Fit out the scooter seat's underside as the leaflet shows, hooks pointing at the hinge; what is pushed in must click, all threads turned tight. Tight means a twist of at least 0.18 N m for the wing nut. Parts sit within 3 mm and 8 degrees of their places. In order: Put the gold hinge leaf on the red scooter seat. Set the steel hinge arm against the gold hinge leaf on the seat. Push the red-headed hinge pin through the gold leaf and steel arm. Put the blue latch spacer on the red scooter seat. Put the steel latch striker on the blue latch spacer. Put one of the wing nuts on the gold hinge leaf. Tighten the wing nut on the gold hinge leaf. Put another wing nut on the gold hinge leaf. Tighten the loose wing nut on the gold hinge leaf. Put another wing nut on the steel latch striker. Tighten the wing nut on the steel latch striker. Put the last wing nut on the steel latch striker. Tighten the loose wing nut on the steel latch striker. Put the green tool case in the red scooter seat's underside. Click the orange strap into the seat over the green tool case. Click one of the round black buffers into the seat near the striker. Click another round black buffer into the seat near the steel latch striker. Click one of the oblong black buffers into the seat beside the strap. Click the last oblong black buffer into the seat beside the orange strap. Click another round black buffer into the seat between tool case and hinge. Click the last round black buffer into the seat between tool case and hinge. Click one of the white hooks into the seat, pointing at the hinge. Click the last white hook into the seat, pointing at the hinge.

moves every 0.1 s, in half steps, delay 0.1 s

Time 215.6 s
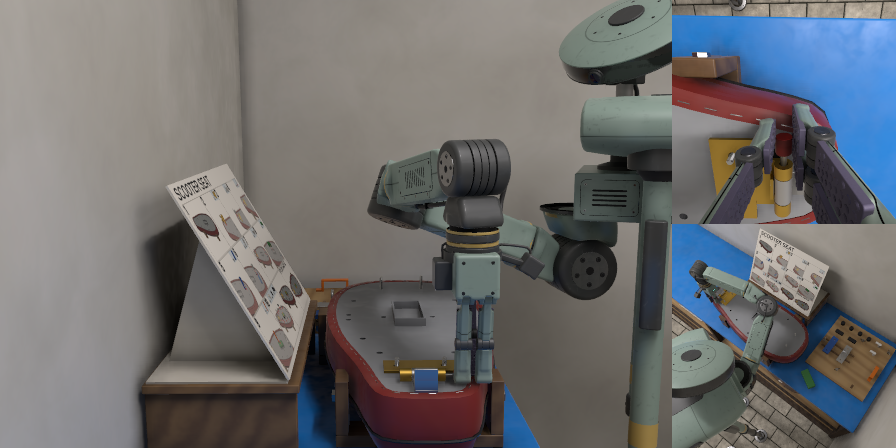C509 R543575465500600500498500400013e528532553

R488500501
R492500500
hold
R498500501
hold
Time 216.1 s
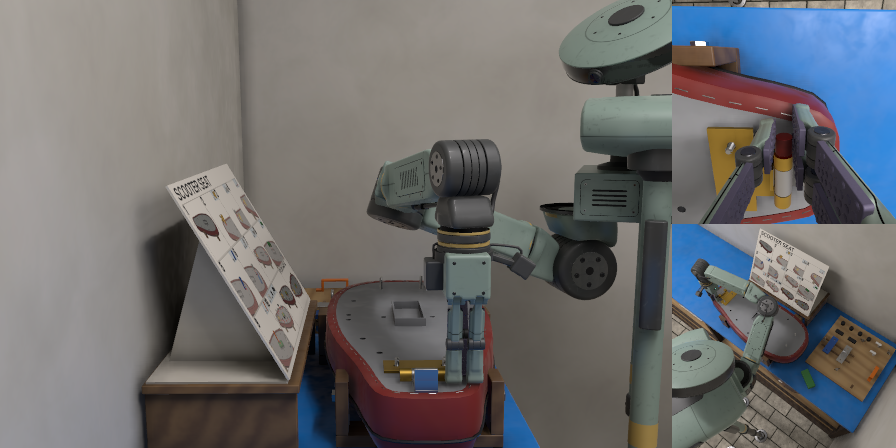C509 R540575465500600500498500400013e528532553

hold
hold
R500500500500500500510
R500500500500500500508
hold
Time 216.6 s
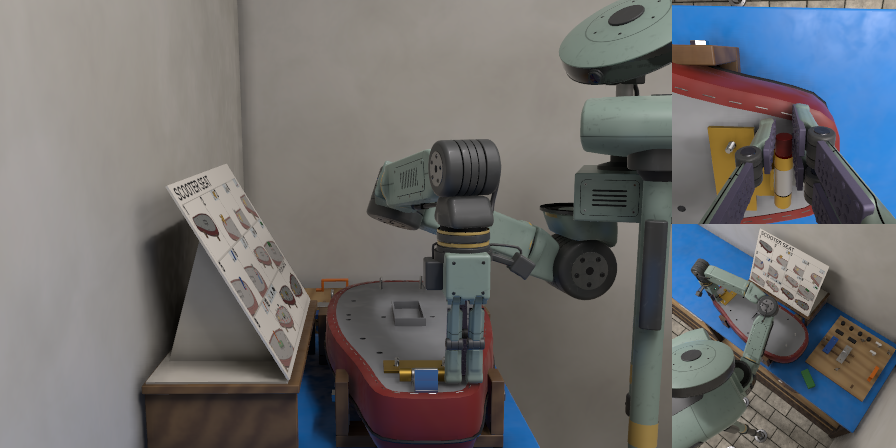C509 R540575465500600500498500400014e528532553

hold
hold
hold
R501486504500502500526
R498462509500504500500
R490452534500518500500
